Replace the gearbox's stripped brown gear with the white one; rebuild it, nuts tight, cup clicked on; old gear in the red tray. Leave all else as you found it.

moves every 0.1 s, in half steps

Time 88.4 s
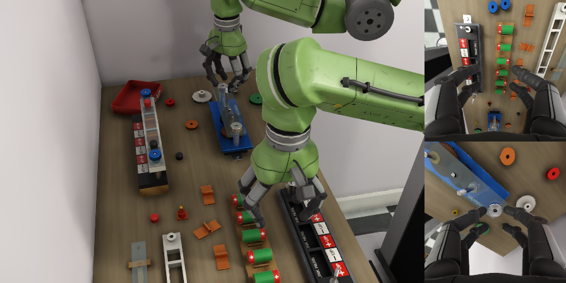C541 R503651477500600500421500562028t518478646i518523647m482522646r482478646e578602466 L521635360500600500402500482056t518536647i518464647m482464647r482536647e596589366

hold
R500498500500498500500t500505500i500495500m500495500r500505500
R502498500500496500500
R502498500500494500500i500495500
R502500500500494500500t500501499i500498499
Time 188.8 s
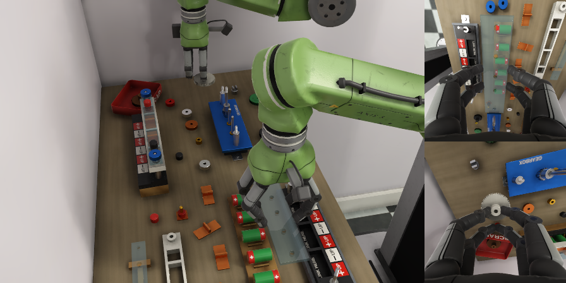C541 R484646482500600500504500400011t518488646i518515647m482506645r482495645e560595469 L520635359500600500401500483038t518527646i518473646m482473646r482527646e595589366

R543408389500454498500
R548428379500454498500
R552448372500452498500
R554480374498452498500
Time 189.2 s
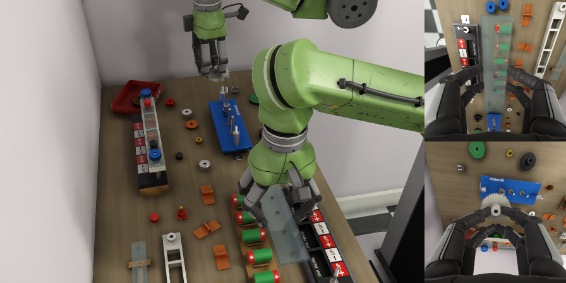C541 R494631459499600501536501407011t518488646i518515647m482506645r482495645e567593463 L520636359500600500401500483038t518527646i518473646m482473646r482527646e595589366

R549512385498454498500
R536548418498462498500e533502489 Le498502500
R523568451498470498500
R512566479498484500500 Lt500485495i500519495m500520494
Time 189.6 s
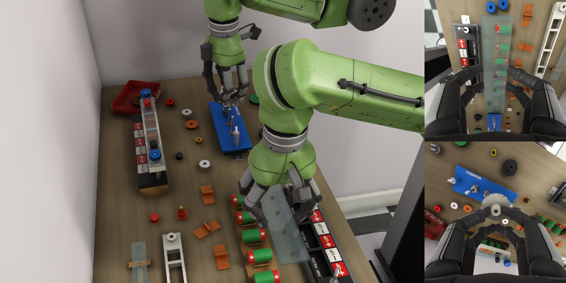C541 R501638441500600501560500420011t518488646i518515647m482506645r482495645e573594460 L520635359500600500401500483038t518527646i518473646m482473646r482527646e595589366

R505552493
R500526500
R502510500
hold
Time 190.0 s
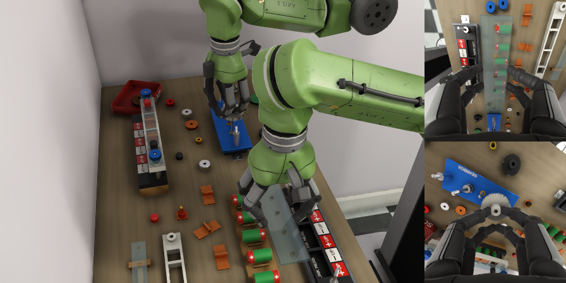C541 R501645440500600500561500421011t518488646i518515647m482506645r482495645e575596460 L520636359500600500401500483038t518527646i518472647m482473646r482527646e595589366

hold
hold
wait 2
R500502502
R498506502
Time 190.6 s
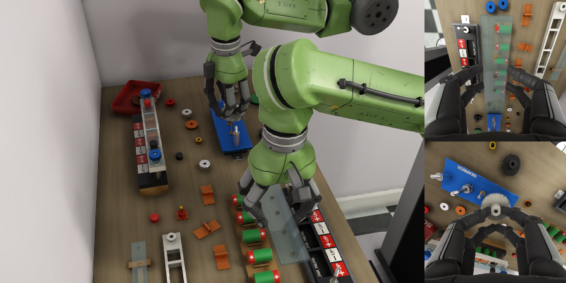C541 R501645440500600500561500421011t518488646i518515647m482506645r482495645e575596460 L520636359500600500401500483038t518527646i518472647m482473646r482527646e595589366

R500512502
R502512500
R502508500
hold
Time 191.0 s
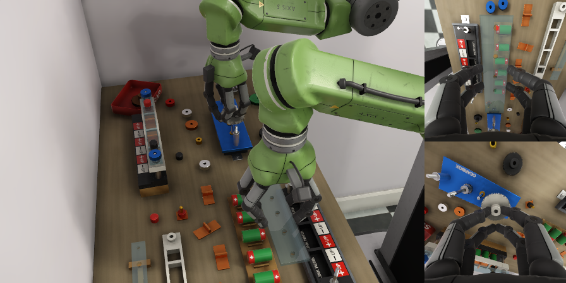C541 R501648440500600500561500421011t518488646i518515647m482506645r482495645e575596460 L520636359500600500401500483038t518527646i518472647m482473646r482527646e595589366

hold
hold
R502508500
R502522500
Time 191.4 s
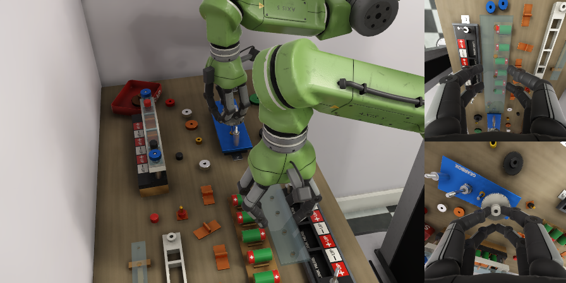C541 R501649440500600500561500421011t518488646i518515647m482506645r482495645e575596460 L520636359500600500401500483038t518527646i518472647m482473646r482527646e595589366

R502532500
R502534502 Li500520494
R502536502
R502534500
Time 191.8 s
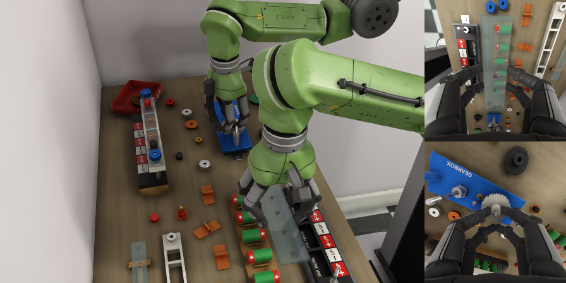C541 R501657441500600500561500421011t518488646i518515647m482506645r482495645e575598460 L520636359500600500401500483038t518527646i518472647m482473646r482527646e595589366

R502524500
R502514500
hold
hold
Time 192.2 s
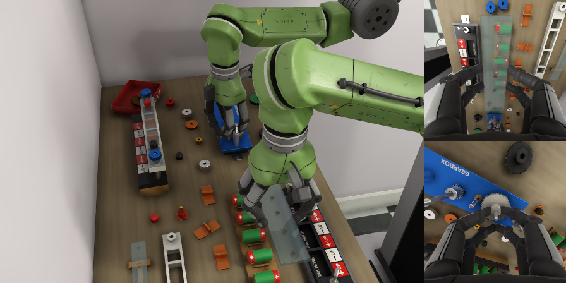C541 R501659440500600500561500421011t518488646i518515647m482506645r482495645e575598460 L520635359500600500401500483038t518527646i518472647m482473646r482527646e595589366

R502500502
Rt501514494i499477489
Rt500511496i500482493m500486493r500514493
Rt500504499i500494498m500495498r500505498
Rt499500500i500501500m500501500r500499500
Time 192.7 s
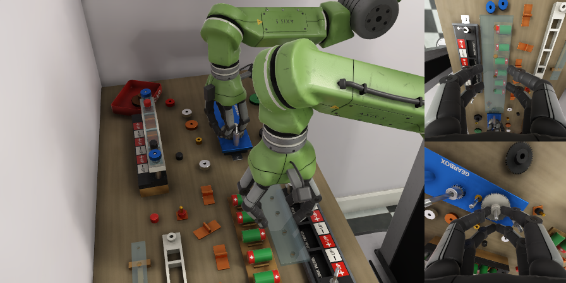C541 R501659440500600500561500421012t518487647i518515647m482506646r482495646e576598461 L520636359500600500401500483038t518527646i518472647m482473646r482527646e595589366

Rt500499500i500501500m500501500r500499500
Rt500498500i500502500m500502500r500498500
Rt500497500i500502500m500502500
Rt500494500i500506500m500507500r500493500
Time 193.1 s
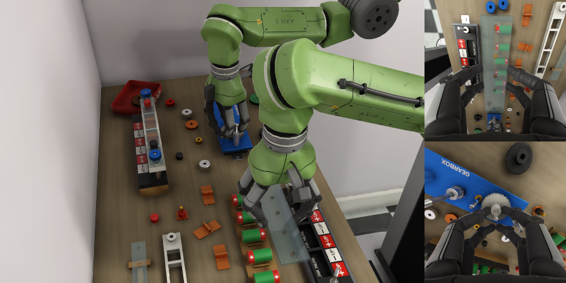C541 R501659441500600500561500421016t518486647i518517647m482508646r482492646e576598461 L520636359500600500401500483038t518527646i518472647m482473646r482527646e595589366

Rt500490500i500509500m500512501r500487501
Rt501490500i500510500
Rt501491499i500508500m500508500
R502498500t501496500m500504500r500496500
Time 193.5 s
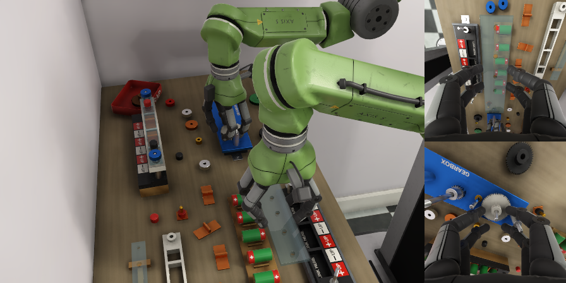C541 R501659441500600500562500421035t519475646i518526646m482519647r482481647e576598461 L520636359500600500401500483038t518527646i518472647m482473646r482527646e595589366

R502480500t500502500i500499500
R502458500i500496500
R502436500t500504500
R498428500t500503500i500496500
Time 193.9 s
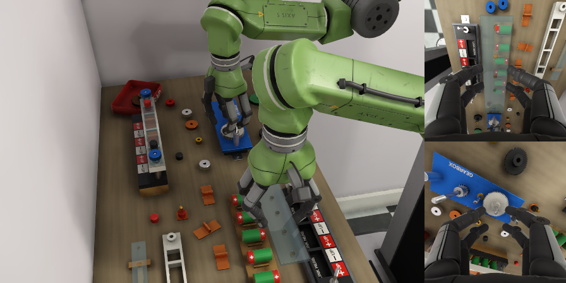C541 R501652441500600500562500421032t519477646i518525646m482521647r482479647e576597461 L520636359500600500401500483038t518527646i518472647m482473646r482527646e595589366

R482446500500498498500t500504499i500494499m500494498r500507498
R458474500t500509497i500486496m500485495r500515495
R428518501500496500500t500500501i500499500m500501500r500499500
R410552503500496500500
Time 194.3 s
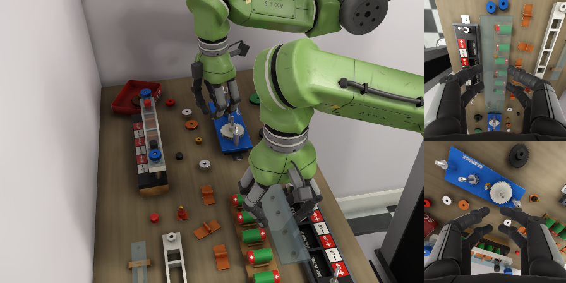C541 R493647440500600500563500422016t519483645i518515644m482512644r482488644e567595459 L520635359500600500401500483038t518527646i518472647m482473646r482527646e595589366

R424576503500496500500t500495502
R450578503i500503501
R480562502
R496536500
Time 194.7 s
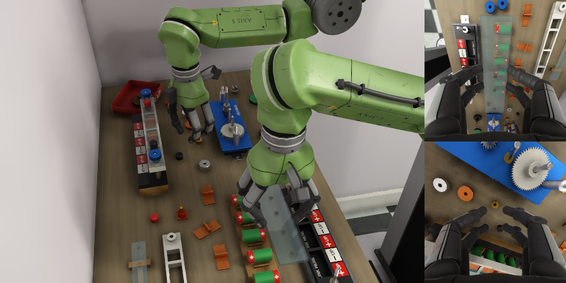C541 R481661441502600500564499423026t519478647i518521646m482521646r482479646e556593457 L520636359500600500401500483038t518527646i518472647m482473646r482527646e595589366

R504516500
R504504500
hold
hold
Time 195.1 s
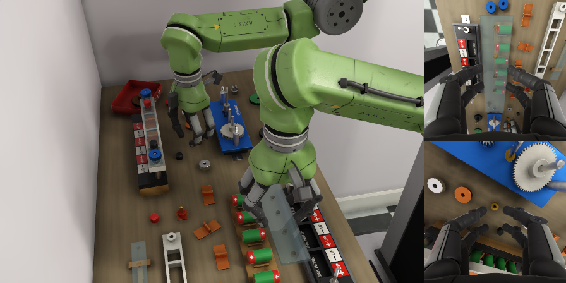C541 R481663441500600500564500423027t519478647i518521646m482521646r482479646e556594457 L520635359500600500401500483038t518527646i518472647m482473646r482527646e595589366

hold
hold
hold
R502506500t500501499
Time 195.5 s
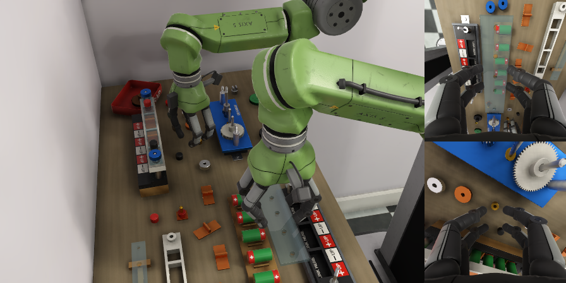C541 R481664441500600500564500423027t519478647i518521646m482521646r482479646e556594457 L520636359500600500401500483038t518527646i518472647m482473646r482527646e595589366

R500516500t500501499i500499500m500499500r500501500
R500526500t500501500
R500526500
R500516500
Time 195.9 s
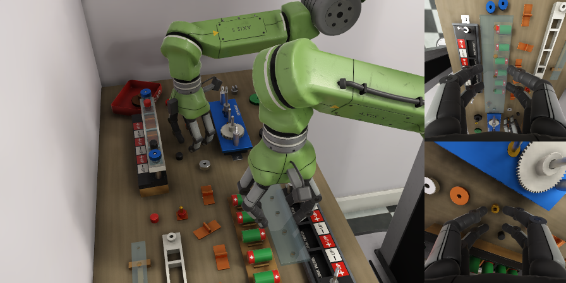C541 R481668441501600500564500423025t519480646i518520646m482520646r482480646e555594457 L520636359500600500401500483038t518527646i518472647m482473646r482527646e595589366

hold
hold
hold
Rt500505500i500496500m500496500r500504500
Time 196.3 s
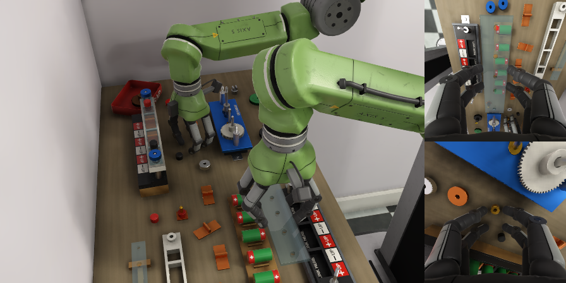C541 R481669441500600500564500423025t519480647i518520646m482520646r482480646e555594457 L520636359500600500401500483038t518527646i518472647m482473646r482527646e595589366

hold
Rt500505500i500496500r500504500
Rt500505500i500496500m500496500r500504500
Rt500505500i500496500m500496500r500504500
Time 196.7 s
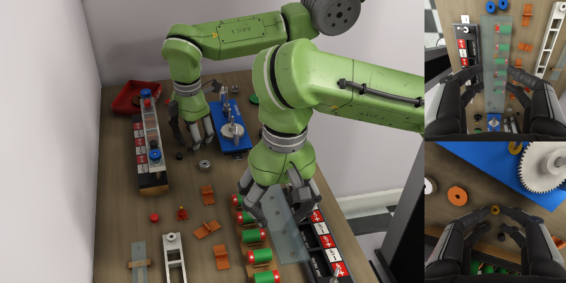C541 R481669441500600500564500423014t519486647i518516646m482516646r482484646e555594457 L520636359500600500401500483038t518527646i518472647m482473646r482527646e595589366

Rt500505500i500496500m500496500r500504500
Rt499500500i500501500m500496500r500504500
Rt500499499m500496500r500504500
Rm500496500r500504500
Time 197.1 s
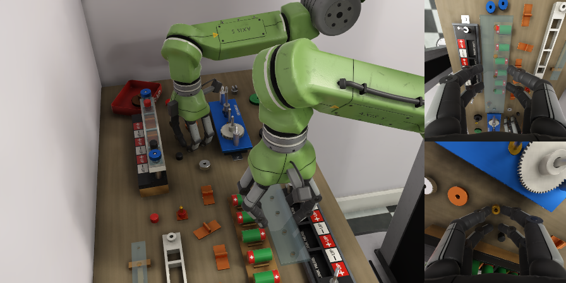C541 R481669441500600500564500423014t518487647i518517647m482511646r482489646e555594457 L520636359500600500401500483038t518527646i518472647m482473646r482527646e595589366

R502500500m500496500r500504500
Ri500499500m500496500r500504500
Rm500496500r500504500
Ri500498500m500499500r500501500
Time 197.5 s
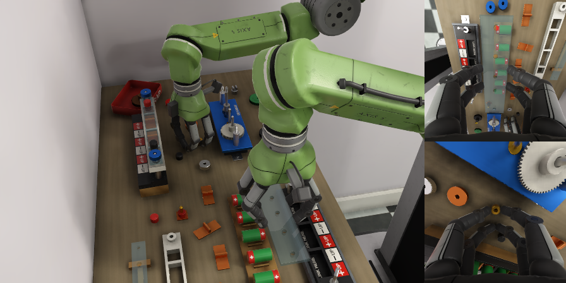C541 R481669441500600500564500423014t519486646i518516647m482507647r482493647e555594457 L520636359500600500401500483038t518527646i518472647m482473646r482527646e595589366

Rt500504498i500493497m500495497r500506497
Rt500508498i500488496m500490495r500511495
Rt500509497i500486495m500487494r500513494
R502492500m500488495
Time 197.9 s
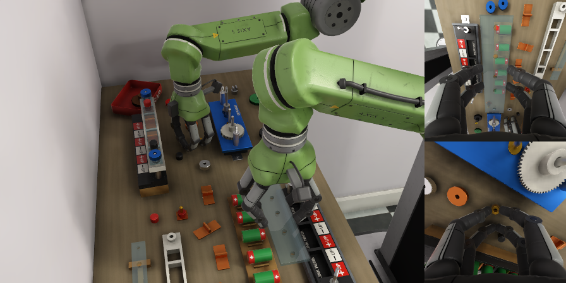C541 R481669441500600500564500423010t519488646i518514646m482506646r482495646e555594457 L520636359500600500401500483038t518527646i518472647m482473646r482527646e595589366

R502484500t500509496
R510458501
R526420501
R550394499500502500500
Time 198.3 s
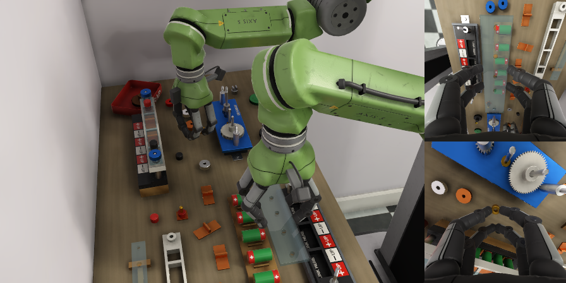C541 R484658441500600500564500423010t519488646i518514646m482506646r482495646e558594457 L520636359500600500401500483038t518527646i518472647m482473646r482527646e595589366

R582390498500504500500
R592418497
R578458496500504498500
R550496499
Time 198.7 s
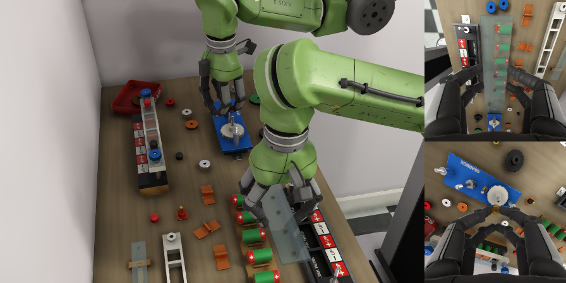C541 R500644440499600500562500421010t519488646i518514646m482506646r482495646e573596460 L520635359500600500401500483038t518527646i518472647m482473646r482527646e595589366

R522516500
R506518499
hold
R504502500
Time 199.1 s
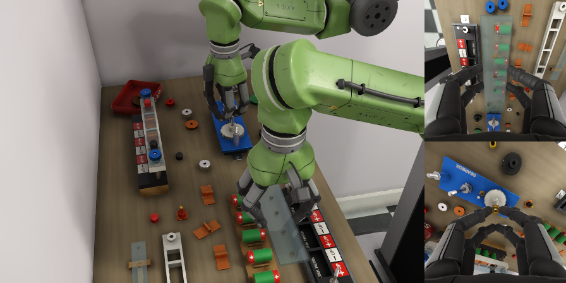C541 R501647440500600500562500421010t519488646i518514646m482506646r482495646e575596460 L520636359500600500401500483038t518527646i518472647m482473646r482527646e595589366

hold
hold
hold
hold
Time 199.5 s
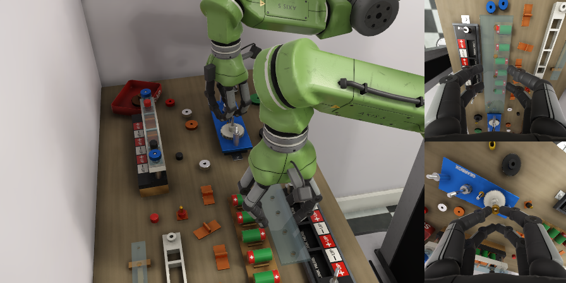C541 R502647440500600500562500421010t519488646i518514646m482506646r482495646e575596460 L520635359500600500401500483038t518527646i518472647m482473646r482527646e595589366

hold
hold
R500502502
R498506502 Lt500486496i500521493m500521493
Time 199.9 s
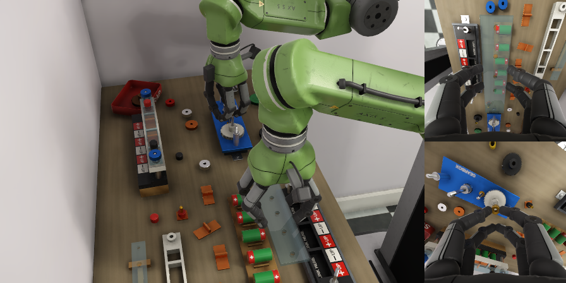C541 R501647440500600500562500421010t519488646i518514646m482506646r482495646e575596460 L520636359500600500401500483038t518527646i518472647m482473646r482527646e595589366

R500512502
R500512502
R502508500
hold
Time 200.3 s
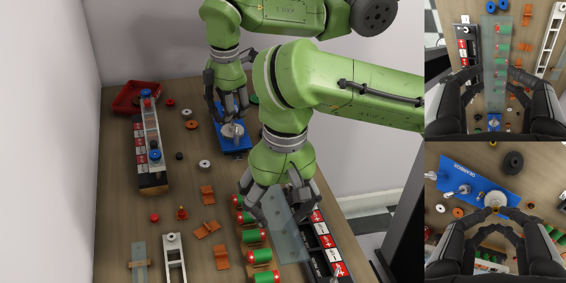C541 R501650440500600500562500421010t519488646i518514646m482506646r482495646e575597460 L520636359500600500401500483038t518527646i518473646m482473646r482527646e595589366

hold
hold
R502508502
R502516502
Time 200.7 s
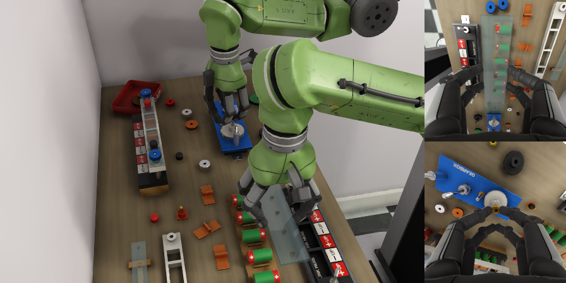C541 R501651440500600500562500421010t519488646i518514646m482506646r482495646e575597460 L520636359500600500401500483038t518527646i518473646m482473646r482527646e595589366

R502524500
R502524500
R502520500
R502512500
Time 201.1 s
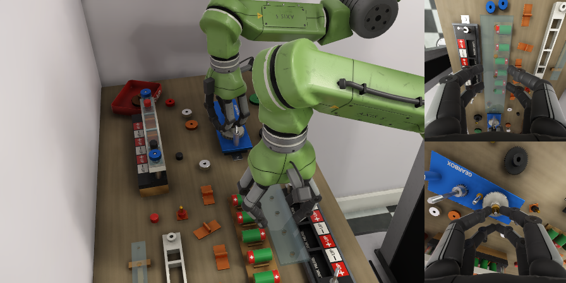C541 R501655440500600500562500421010t519488646i518514646m482506646r482495646e575598460 L520636359500600500401500483038t518527646i518473646m482473646r482527646e595589366

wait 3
Rt500506498i500491497m500491496r500509496
Rt500502499i500497499m500497499r500503499
Rt500499500i500501500m500501500r500499500
Rt500499500i500501500m500501500r500499500
Rt500498500i500502500m500502500r500498500
Rt500498500i500502500m500502500r500498500
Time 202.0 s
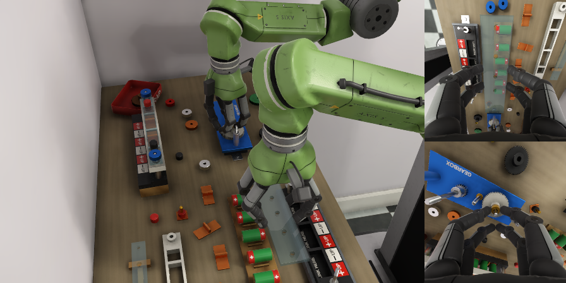C541 R501656440500600500562500421014t519486646i518516647m482508646r482492646e575598460 L520636359500600500401500483038t518527646i518473646m482473646r482527646e595589366

Rt500494500i500505500m500507500r500493500
Rt500489500i500510500m500515500r500484500
Rt500488500i500511500m500517500r500483500
Rt500493500i500507500r500487500
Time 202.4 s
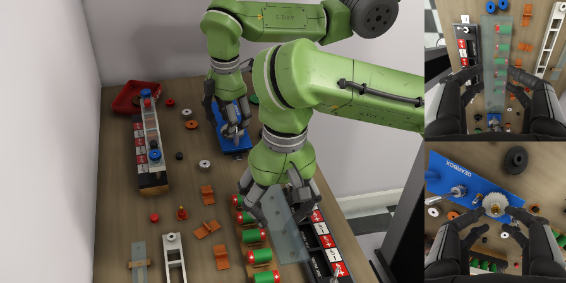C541 R501656440500600500562500421035t519474646i518526647m482522646r482478646e575598460 L520636359500600500401500483038t518527646i518473646m482473646r482527646e595589366

hold
hold
R500498502
R500488502r500499500
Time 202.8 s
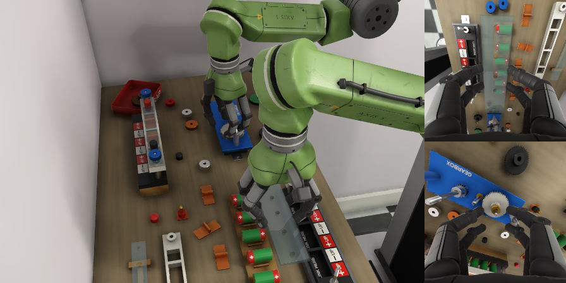C541 R501656440500600500562500421038t519473646i518527647m482527646r482474646e575598460 L520636359500600500401500483038t518527646i518473646m482473646r482527646e595589366

R502472500
R502456500
R506446501500504500500
R531448507500526500500
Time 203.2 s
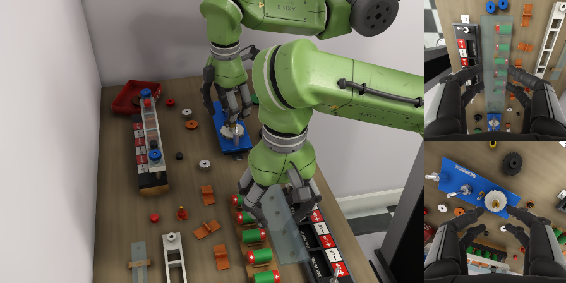C541 R502647441500600500560500420038t519473646i518527647m482527646r482473646e575597460 L520636359500600500401500483038t518527646i518473646m482473646r482527646e595589366

R562462516500550500500
R597494525500568500500
R618526531500576498500
R601558526500576498500
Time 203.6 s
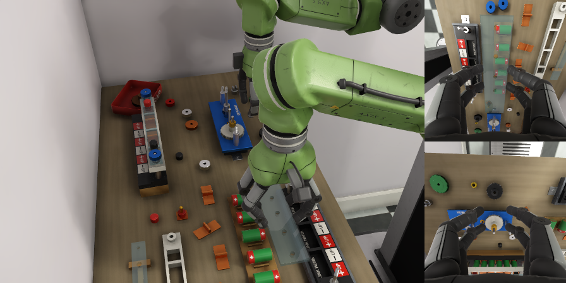C541 R521647446500600500516500401038t519473646i518527647m482527646r482473646e592598465 L520635359500600500401500483038t518527646i518473646m482473646r482527646e595589366

R566574518500566498500
R531564507500540498500
R510540501
R500516500
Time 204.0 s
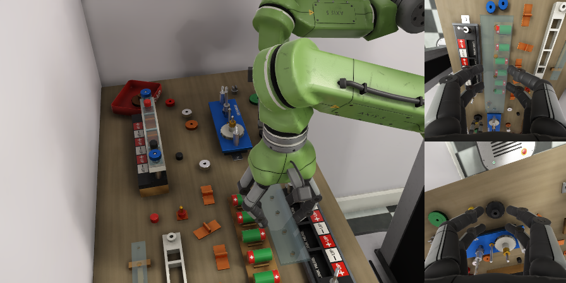C541 R527658447500600500492500400038t519473646i518527647m482527646r482473646e601599467 L520636359500600500401500483038t518527646i518473646m482473646r482527646e595589366

hold
hold
hold
hold
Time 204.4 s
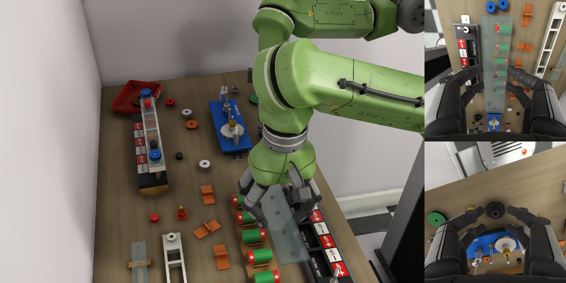C541 R527658447500600500492500400038t519473646i518527647m482527646r482473646e601599467 L520635359500600500401500483038t518527646i518473646m482473646r482527646e595589366

hold
hold
hold
R502508500
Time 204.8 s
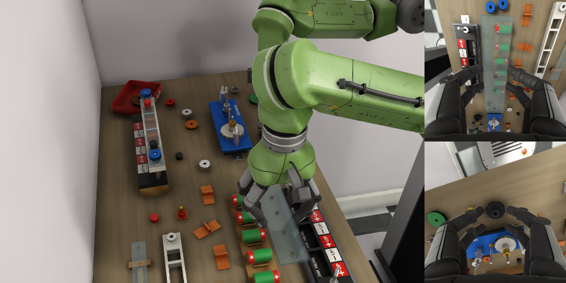C541 R527658447500600500492500400038t519473646i518527647m482527646r482473646e601599467 L520636359500600500401500483038t518527646i518473646m482473646r482527646e595589366

R504518500
R504526500
R504532500
R502532500
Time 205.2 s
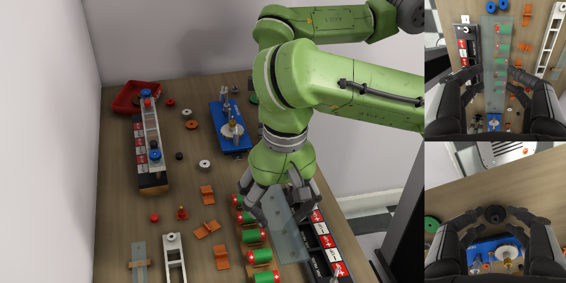C541 R527664447500600500492500400038t519473646i518527647m482527646r482473646e601600467 L520635359500600500401500483038t518527646i518473646m482473646r482527646e595589366

R502528500
R502516500
hold
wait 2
Rt500504500i500495500m500496500r500505500
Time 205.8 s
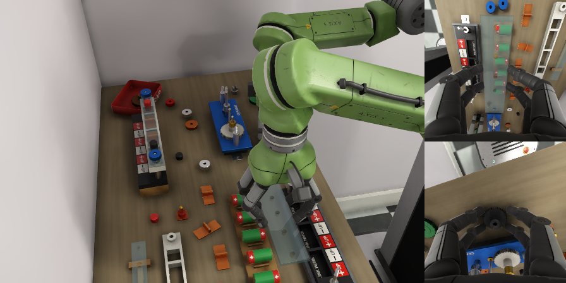C541 R527667447500600500492500400038t519473646i518527647m482527646r482473646e601600467 L520636359500600500401500483038t518527646i518473646m482473646r482527646e595589366

hold
Rt500504500i500495500m500496500
Rt500504500i500494500m500496500r500505500
Rt500504500i500495500m500496500r500504500
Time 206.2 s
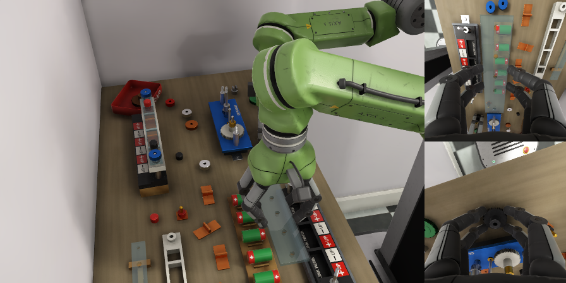C541 R527667447500600500492500400028t519478646i518522647m482522646r482478646e601600467 L520636359500600500401500483038t518527646i518473646m482473646r482527646e595589366

Rt500504500i500494499m500496500r500505500
Rt500501500i500498499m500499500r500501500
Rt500504498i500492497m500494498r500507497
Rt500508497i500487495m500488496r500512495
